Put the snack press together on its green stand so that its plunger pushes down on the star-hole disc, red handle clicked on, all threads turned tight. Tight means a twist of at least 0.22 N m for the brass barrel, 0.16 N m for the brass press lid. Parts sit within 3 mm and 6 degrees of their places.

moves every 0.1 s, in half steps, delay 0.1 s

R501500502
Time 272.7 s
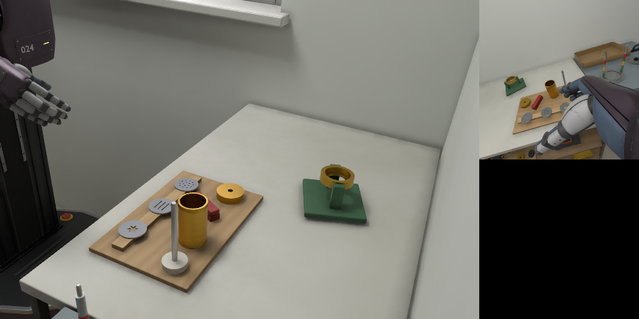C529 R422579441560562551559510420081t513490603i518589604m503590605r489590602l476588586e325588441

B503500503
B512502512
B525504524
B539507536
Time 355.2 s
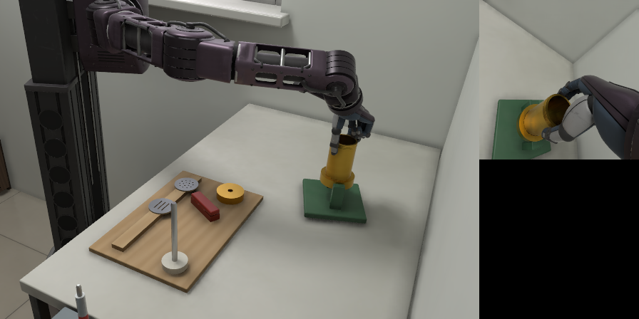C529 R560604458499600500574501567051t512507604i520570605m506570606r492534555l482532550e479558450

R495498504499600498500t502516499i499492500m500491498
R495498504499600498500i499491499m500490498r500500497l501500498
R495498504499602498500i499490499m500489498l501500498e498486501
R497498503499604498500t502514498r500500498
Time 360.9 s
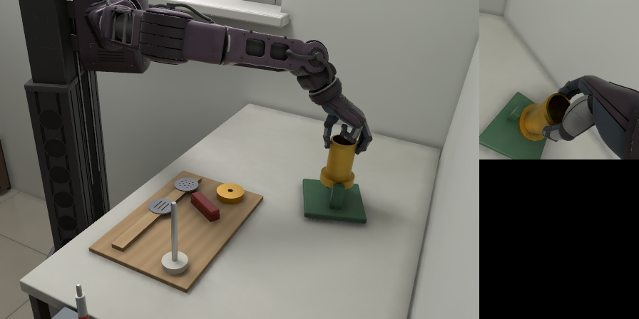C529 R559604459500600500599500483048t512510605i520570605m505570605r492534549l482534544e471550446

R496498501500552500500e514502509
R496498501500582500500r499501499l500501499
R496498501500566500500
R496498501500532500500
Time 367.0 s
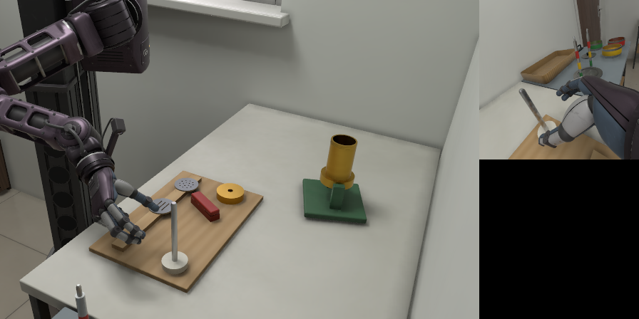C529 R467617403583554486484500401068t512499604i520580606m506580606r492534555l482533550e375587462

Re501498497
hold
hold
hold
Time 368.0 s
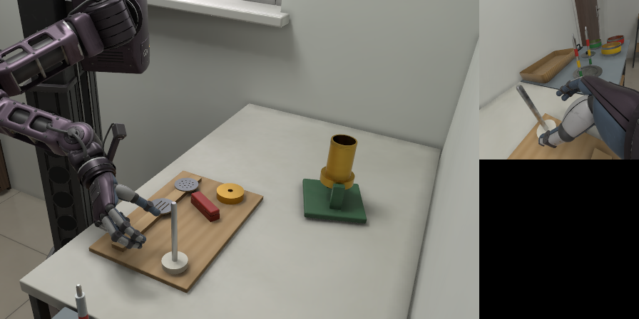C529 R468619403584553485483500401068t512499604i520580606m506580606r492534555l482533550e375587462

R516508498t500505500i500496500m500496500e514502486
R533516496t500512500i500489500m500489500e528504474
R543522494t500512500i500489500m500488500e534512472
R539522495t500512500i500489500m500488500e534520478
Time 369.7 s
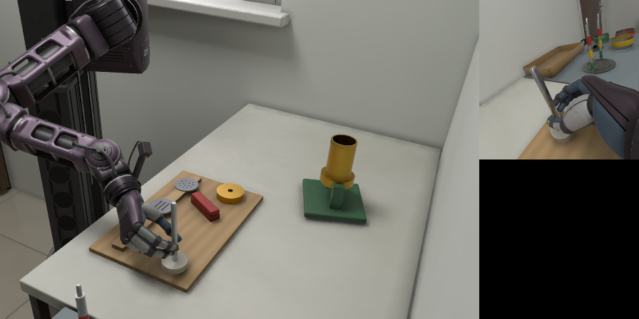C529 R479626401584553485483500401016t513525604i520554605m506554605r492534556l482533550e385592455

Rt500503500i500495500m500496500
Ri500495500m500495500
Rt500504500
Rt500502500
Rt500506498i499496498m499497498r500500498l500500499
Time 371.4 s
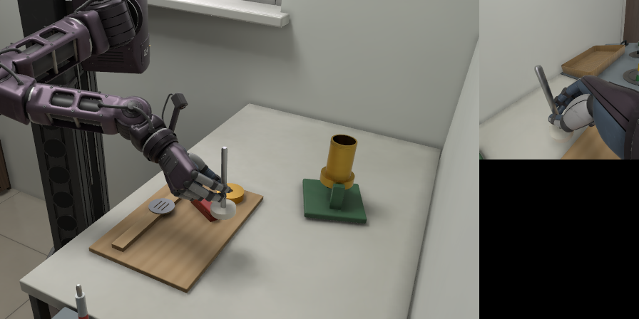C529 R501605416583555511513500401005t513530604i519547605m505548605r492534549l482533544e395575443

R587450558499468503500
R588452560499470503500
R588454560499470503500
R588456560499470503500r499501499l500501500
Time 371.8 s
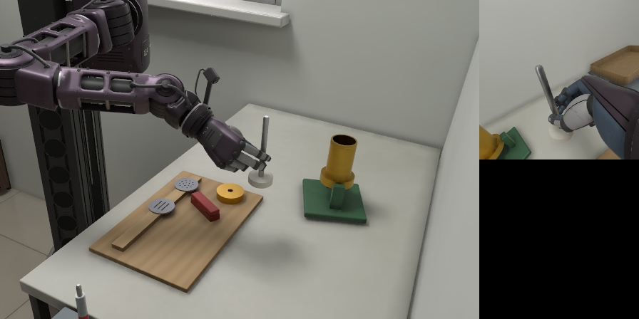C529 R517596428577557528534500406005t513530604i519547605m505548605r492534548l482534543e408567436

R588456560498468501500
R588458560498468501500
R589460562498468501500
R590466563499470503500
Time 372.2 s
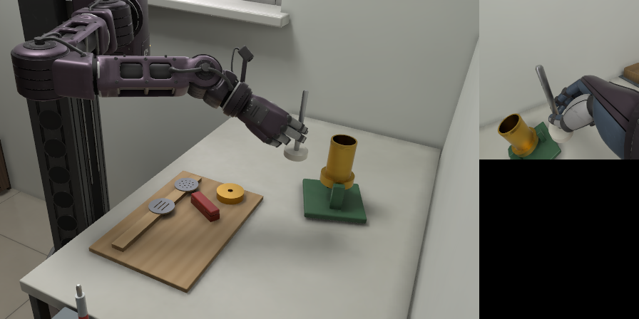C529 R534588440569558543553500415005t513530604i519547605m505548605r491535548l482535543e424563433

R589472562498470501500
R583482557498472501500
R571494549498476501500
R554506539498482501500
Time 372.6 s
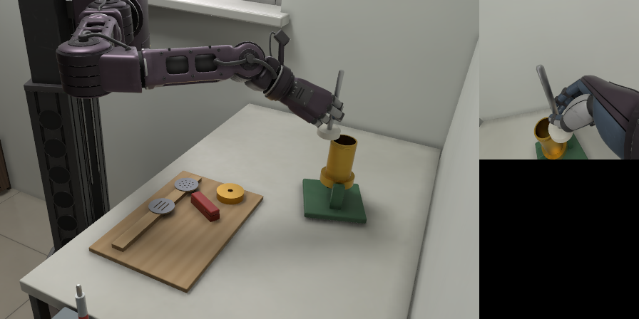C529 R551582452558559556569500428005t513530604i519547605m505548605r491535548l482535543e443561434

R534518525498486501500
R516520513
R504512505500496500500
R499502503
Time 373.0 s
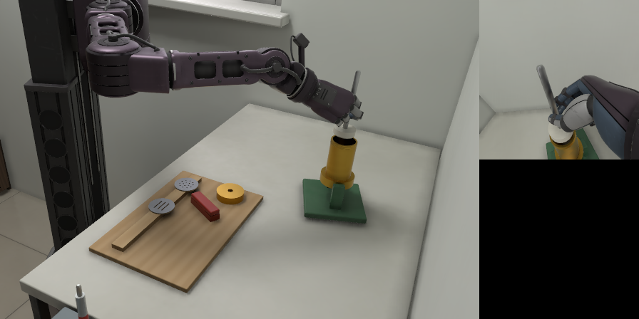C529 R559585458552560561576500435005t513530604i519547605m505548605r491535548l482535543e452562436

hold
hold
hold
hold
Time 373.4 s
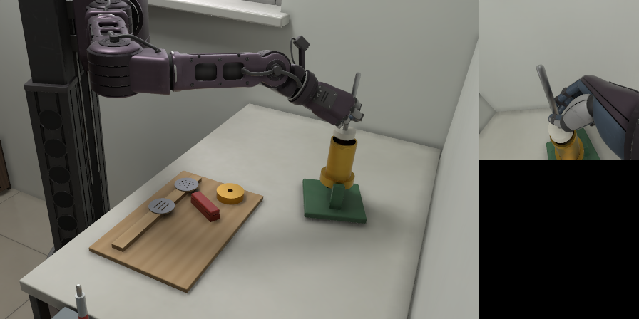C529 R559586458551560561577500436005t513530604i519547605m505548605r491535548l482535543e452562436

hold
R497498503
hold
R497498503
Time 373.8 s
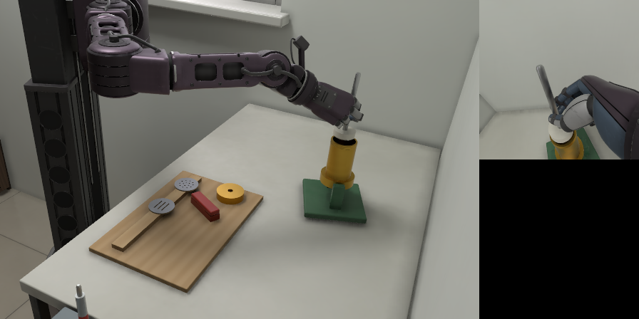C529 R559586458551560561577500436005t513530604i519547605m505548605r491535548l482535543e452562436

hold
hold
R499504503497500497500
R501510502495500493500
R501514502497500493500
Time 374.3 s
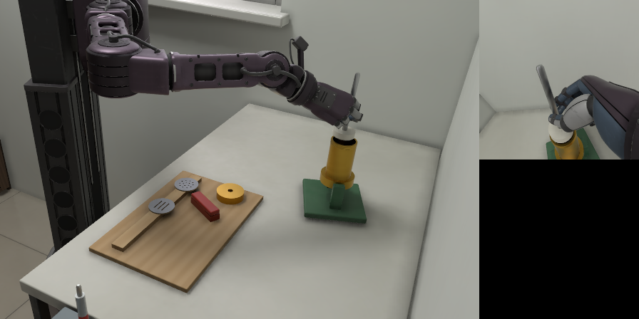C529 R559586458552560561577499436005t513530604i519547605m505548605r491535548l482535543e451562436

R499514503498500494500
R499512503
R499508503
hold
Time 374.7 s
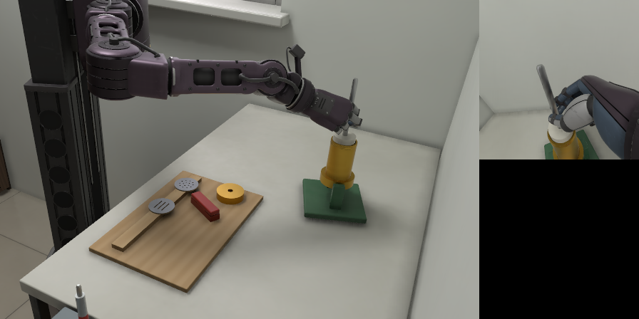C529 R559589458554559560576495436005t513530604i519547605m505548605r491535548l482535543e451563436

R499504503
hold
Rt499506498r500501500
hold
Rt500503499i500498499m500498499
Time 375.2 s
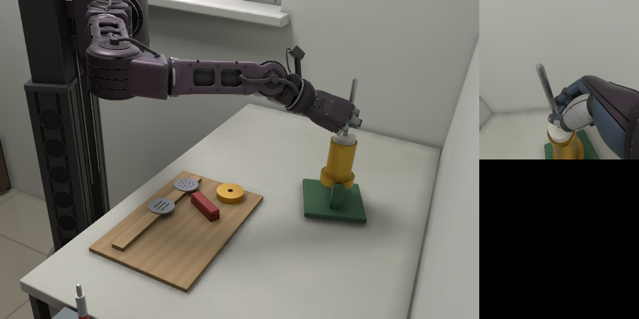C529 R559589458554559560576495436005t513530604i520547605m505548605r491536548l482535543e451563436

Rt501500500i500499500m500499500r500499500
Rt500498500i500502500m500502500
Rt500496500i500504500m500504500
Rt499491500i500511500m500510500r500500502l500500501
Rm500508500l501498502
Rt499496500i500506500r500499505l500498505
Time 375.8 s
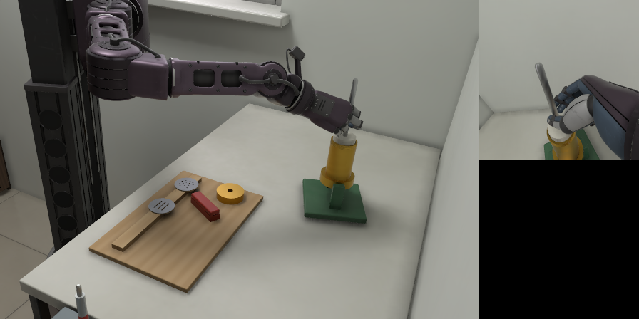C529 R559590458554559560576495436014t513525604i520552605m505553605r491535548l482535544e451563436

Rr500500503
Rr500500503l500500503
Rr500500502
R499488503l501500501
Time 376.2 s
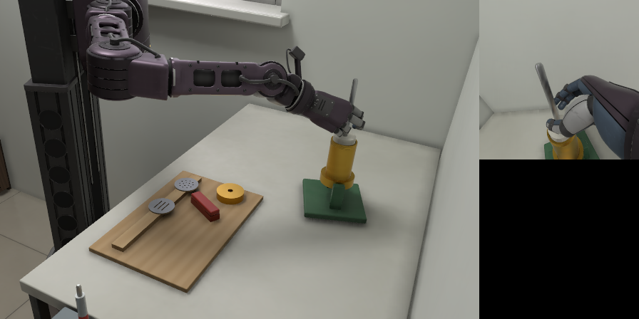C529 R559590458554559560576495436024t512521604i520558605m505558605r492535553l482533548e451563436

R499472503r500500502l500500501
R499448503l500500501
R499426503r500500501
R500410504
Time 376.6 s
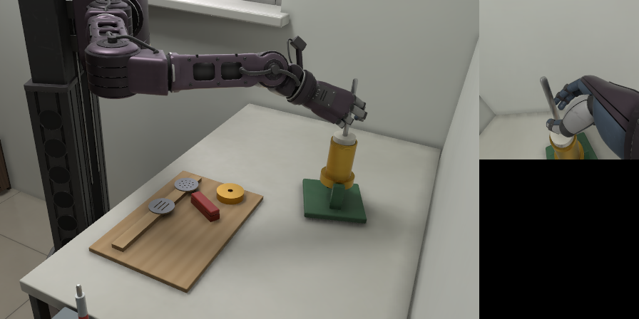C529 R559583458554559560576495436024t512521604i520558605m505558605r492534555l482533550e451562436

R500404504e506476504
R498412505e506472504
R494428507e505480502
R489454515e498490501
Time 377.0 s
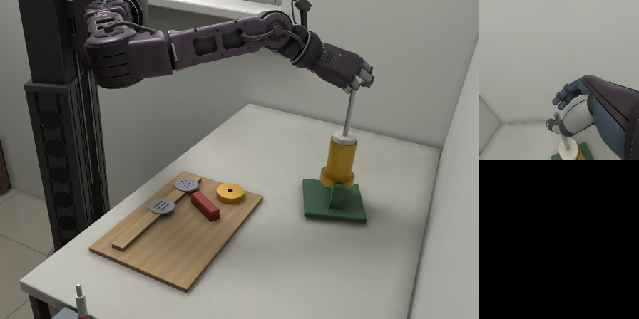C529 R559566458554559560576495436024t512521604i520558605m505558605r492534555l482533550e452558436

R485480523
R485498521
hold
R496502506
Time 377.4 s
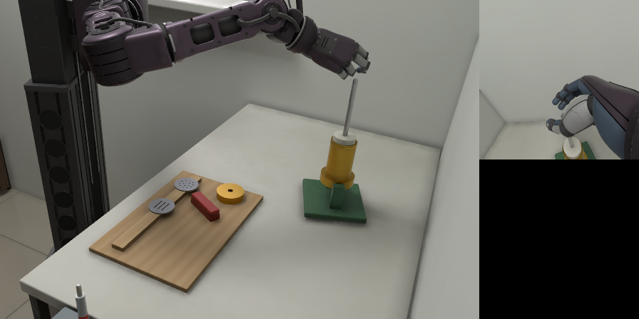C529 R556562461554559560576495436024t512521604i520558605m505558605r492534555l482533550e451556436

hold
hold
R499508503
R499518503
R499534503
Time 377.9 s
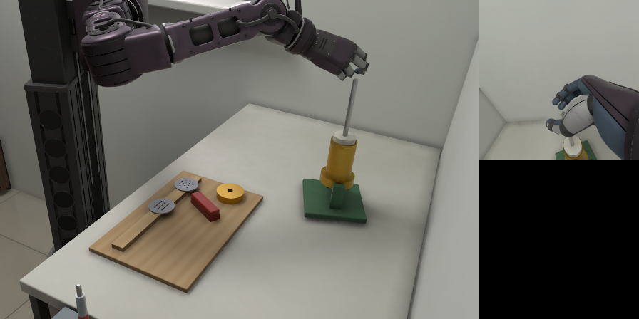C529 R556563462554559560576495436024t512521604i520558605m505558605r492534555l482533550e451557436

R499546503
R499560503
R501572502
R503576501
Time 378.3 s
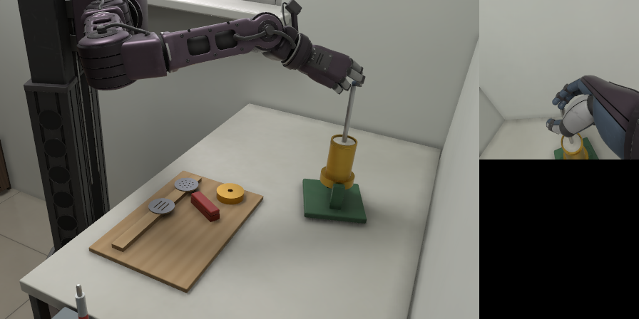C529 R556571462555559560576494436024t512521604i520558605m507558604r492534555l482533550e450558435

R503574501
R503566501m498500501
R503556501
R501548502
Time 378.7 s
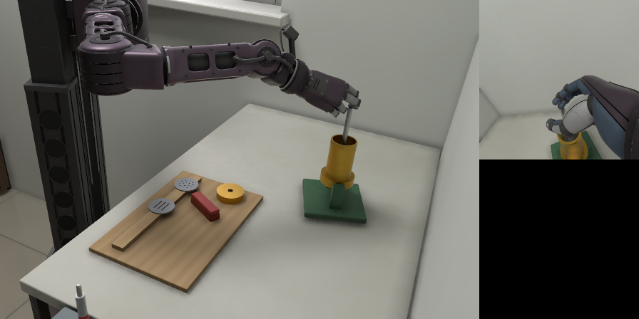C529 R556582462555559560576494436024t512521604i520558605m507558605r492534555l482533550e449561435

R501540502m497499501
R501528502
hold
Rm498500501
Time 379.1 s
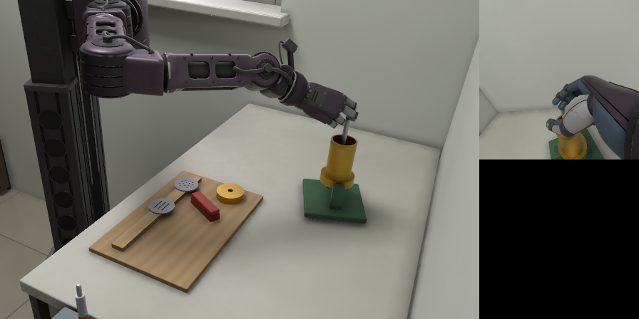C529 R556587462555559560576494436024t512521604i520558605m505557605r492534555l482533550e449562435

Rm499500502
hold
R501498502t500487500i500513500m498514501
R501476502500500504500t500475500i500525500m497530499
R489464500494498507500m497534497
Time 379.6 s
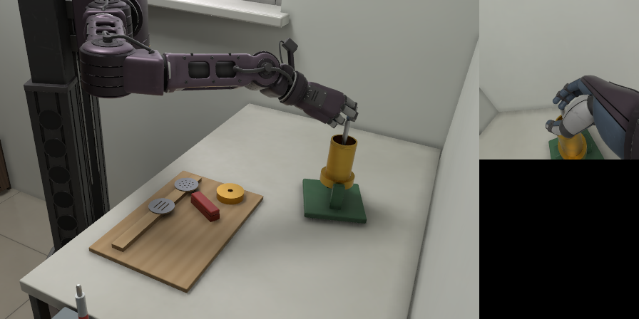C529 R556586462554559560576495436036t512515604i520564606m504563606r492534555l482533550e449562435

R466468501487496511500m500518498
R440494500481494518500m503501499
R421522497475492523500t500498500m503494501
R414546495471490524500
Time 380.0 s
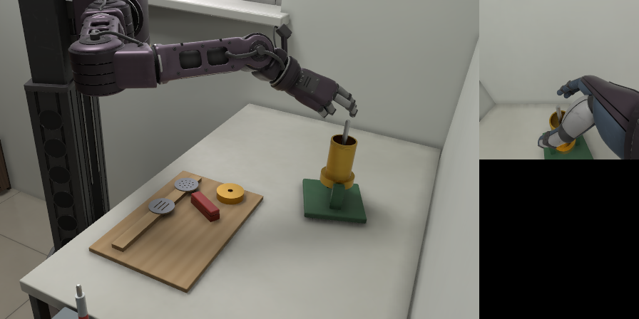C529 R548583461547569555578496438075t512497604i520582605m504587605r492534555l482533550e445561434

R412558496469490525500
R415564497467490526500
R419564498467488526500
R421566497467488526500
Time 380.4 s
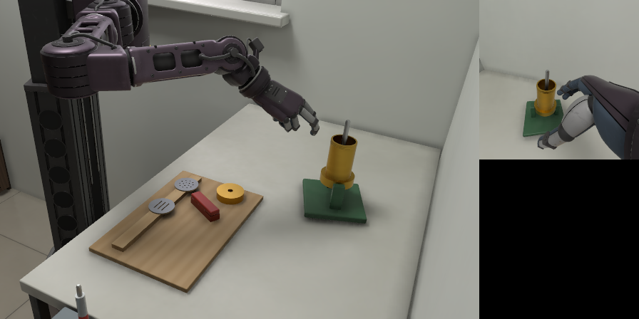C529 R531595459531586541583497444075t512496604i520582605m505583605r492534555l482533550e435562433

R421570497467490526500
R424574498467490524500
R426576499466488522500
R434574501468488521500
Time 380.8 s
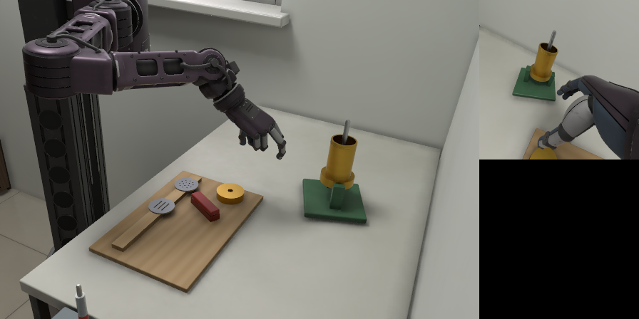C529 R515609457514597522587498451075t512496604i520582605m505583605r492534555l482533550e427562433

R442566501471490518500
R455556501475494514500
R470548501481494512500
R484532502488496507500
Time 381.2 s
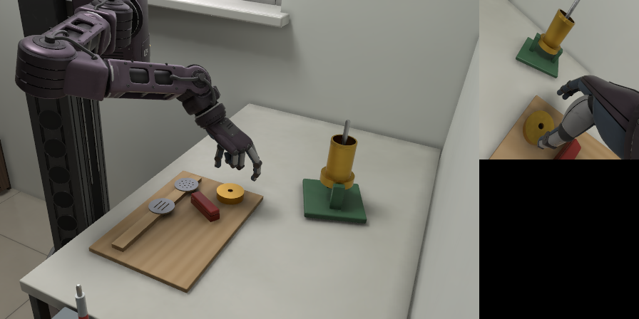C529 R504622456503600504590499456075t512496604i520582605m505583605r492534555l482533550e424562433

R494516502
hold
hold
hold
hold
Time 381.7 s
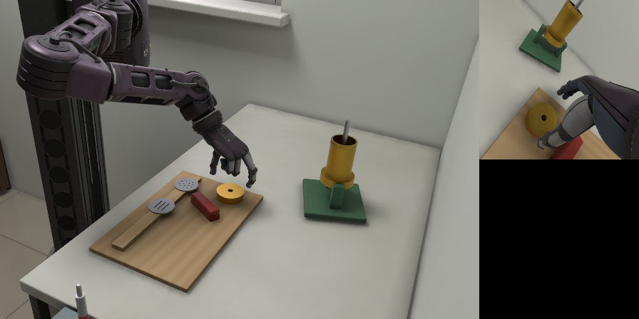C529 R503625456501600500591500458075t512496604i520582605m505583605r492534555l482533550e425562433

hold
R503500501
Re501512502
hold
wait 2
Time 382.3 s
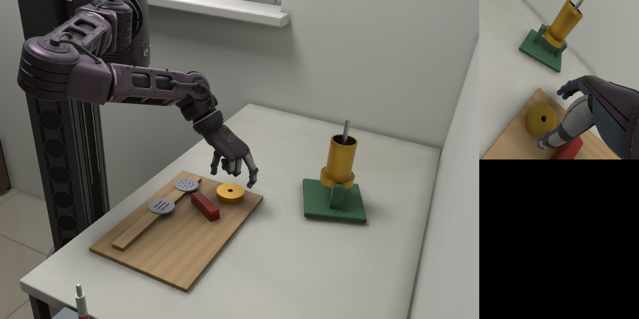C529 R503625456501600500591499458075t512496604i520582605m505583605r492534555l482533550e425563433

hold
R498514505
R496528506
R498536505
R499534503
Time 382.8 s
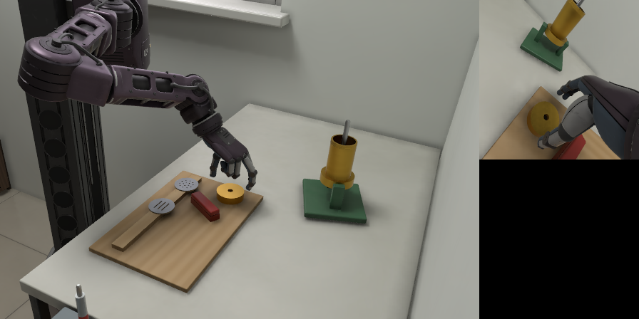C529 R503627456501600500591499458075t512496604i520582605m505583605r492534555l482533550e426563433

R501528502
R499524503
R501518502
R501514502
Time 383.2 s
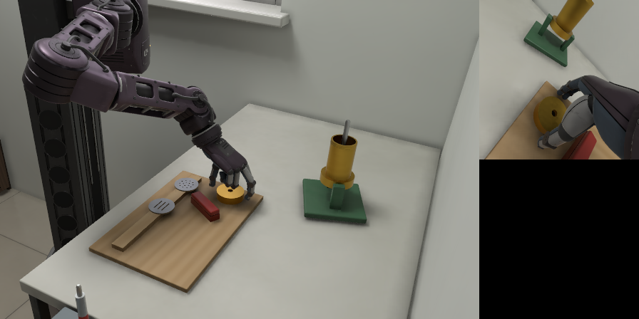C529 R503633457501600500591500458075t512496604i520582605m505583605r492534555l482533550e428564433

hold
hold
hold
Rt500506500i500495500m500495500
hold
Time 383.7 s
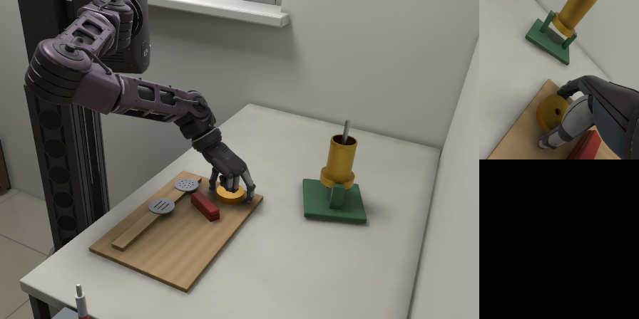C529 R503635457501600500591500458075t512496604i520582605m505583605r492534555l482533550e429564433

Rt500506500i500495500m500495500
Rt500505500i500495500m500495500
Rt500506500i500495500m500495500
Rt500506500i500495500m500495500
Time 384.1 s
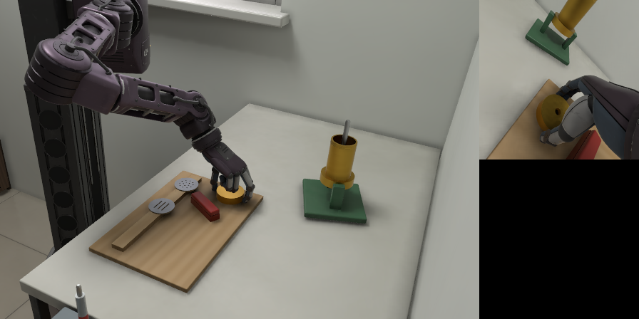C529 R503635457501600500591500458061t512503604i520576605m505577605r492534555l482533550e429564433

Rt500501500i500495500m500495500
Rt500501500i500499500m500499500
Rt501507500i500498500m500498499
Rt501514500i500496500m500496499r500500498l501500498
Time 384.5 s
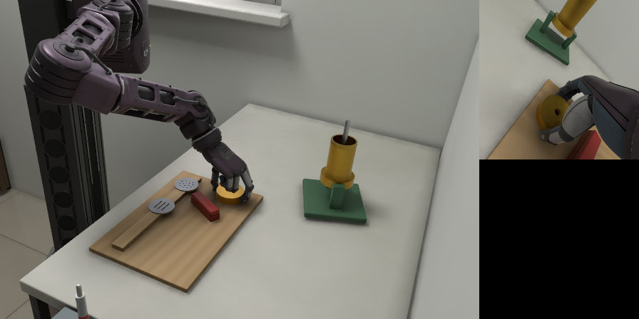C529 R503635457501600500591500458056t513505604i520573605m505573605r492534555l482533550e429564433

R501496502t501517499i499494500m500494499
R501482502499498503500t501515499i499493500r500500498
R503462501498494501500i499492500m500493499r500500498l501500498
R512438502500484500500t500514499r500500498e474498504
R523418504500474500500r500500498l500500498e475500501
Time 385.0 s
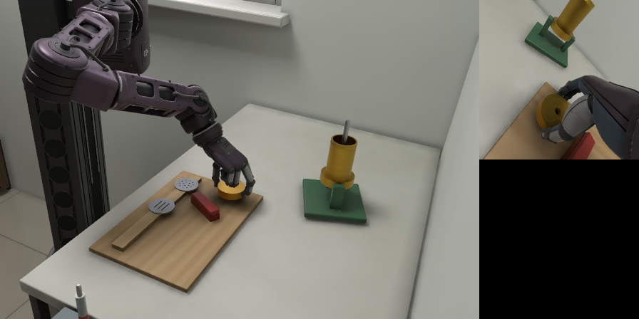C529 R503631456500600500592500460054t513507604i520573605m505573605r492534552l483533547e427563433

R540408503500466500500
R553408503500462500500r500500498l500500498
R564412503500460500500
R569414505500460500500
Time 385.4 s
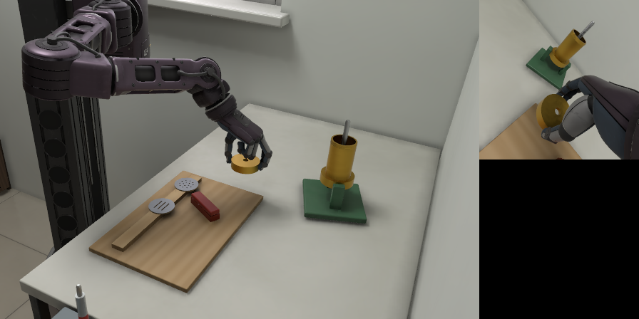C529 R511614457500600500598500481054t512507604i520573605m505573605r492534550l482533545e426563433

R575418505500460500500r500501498l500501499
R578422506500460500500
R581426504500460500500
R583428504499460498500
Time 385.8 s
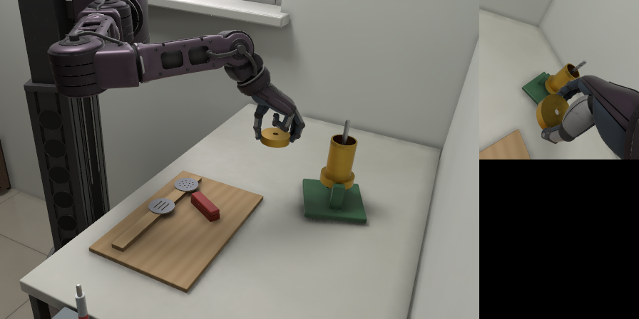C529 R526598457499600500600500508054t512507604i520573605m505573605r492535548l482534544e438561433

R586432505499462498500r500501499l500501499
R586438505499462498500
R588446506497462499500e601470537
R589454503497464499500
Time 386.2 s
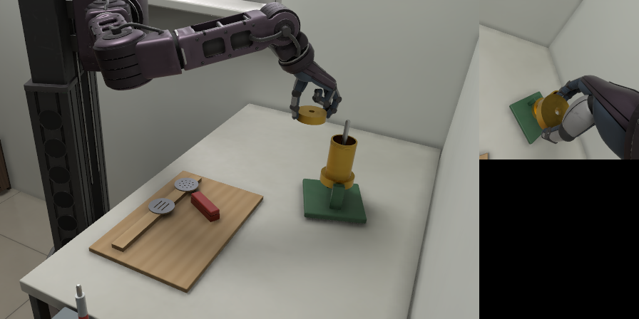C529 R542585458500600501594500534054t512507604i520573605m505573605r492536548l482535543e456558437

R581470504497468499500
R568492503500474500500
R546512501500480500500
R523522499499486498500
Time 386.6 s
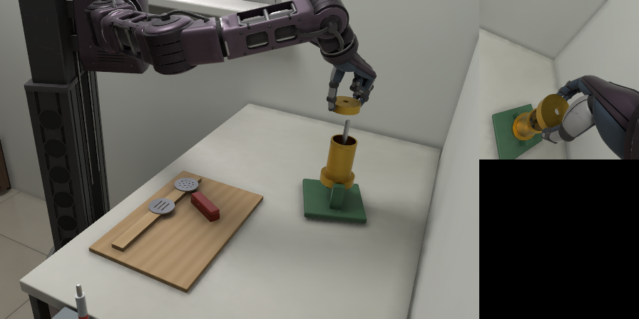C529 R558581459499600501585500553054t512507604i520573605m505573605r492536548l482535543e474554447

R506518500
hold
hold
hold
hold
